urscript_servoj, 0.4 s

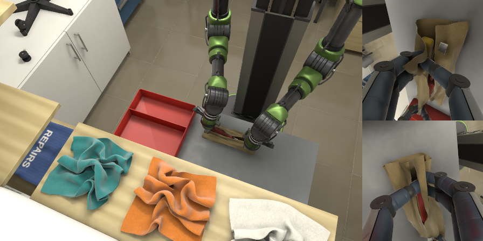R joints -18 -9 103 -14 -74 -152, 390 -136 66, -29 0 -96, -94 18 28, 0, tips 0 -5 143, 12 6 145, -12 6 145. L joints -22 0 92 6 -75 -158, 397 33 65, -45 -18 -87, 89 -9 -44, 0, tips 0 5 147, 12 -5 147, -12 -4 148. Torso joints 751. Base. Camera 951 33 1183, -42 -24 -88, -38 92 -8
servoj([-0.3080, -0.1578, 1.7914, -0.2392, -1.2943, -2.6444]) # right
rq_move(255) # right
set_thumb([0.000, -0.005, 0.143]) # right
set_index([0.012, 0.006, 0.145]) # right
set_middle([-0.012, 0.006, 0.145]) # right
servoj([-0.3765, -0.0012, 1.6047, 0.1059, -1.3148, -2.7512]) # left
rq_move(255) # left
set_thumb([0.000, 0.005, 0.147]) # left
set_index([0.012, -0.005, 0.147]) # left
set_middle([-0.012, -0.004, 0.148]) # left
set_torso([0.751])
set_base([0.000, 0.000, 0.0000])

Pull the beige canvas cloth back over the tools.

servoj([-0.2676, -0.0825, 1.7059, -0.1549, -1.3352, -2.7672]) # right
rq_move(254) # right
set_thumb([0.000, -0.002, 0.142]) # right
set_index([0.012, 0.004, 0.144]) # right
set_middle([-0.012, 0.004, 0.144]) # right
servoj([-0.3763, -0.0029, 1.6069, 0.1066, -1.3149, -2.7515]) # left
set_thumb([0.000, -0.007, 0.141]) # left
set_index([0.012, 0.003, 0.143]) # left
set_middle([-0.012, 0.007, 0.144]) # left
